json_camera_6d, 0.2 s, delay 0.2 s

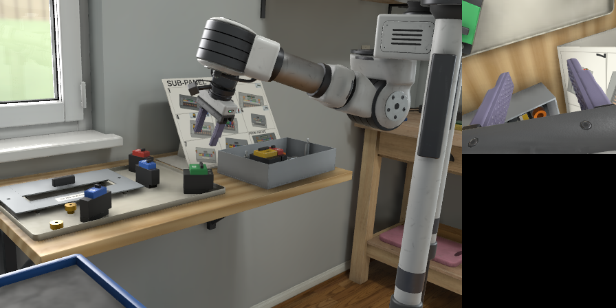R -70 -53 1317, -32 83 45, -62 -55 56, 62. Base. Camera 407, 4 -97 -24
{"arm": {"position": [-0.070, -0.053, 1.317], "rotation": [-0.716, 0.094, -0.692, -0.618, -0.547, 0.565], "gripper": 0.062}, "base": [0.000, 0.000, 0.000]}

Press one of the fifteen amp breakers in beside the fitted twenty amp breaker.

{"arm": {"position": [-0.170, -0.034, 1.276], "rotation": [-0.720, 0.089, -0.688, -0.659, -0.399, 0.638], "gripper": 0.062}, "base": [0.000, 0.000, 0.000]}
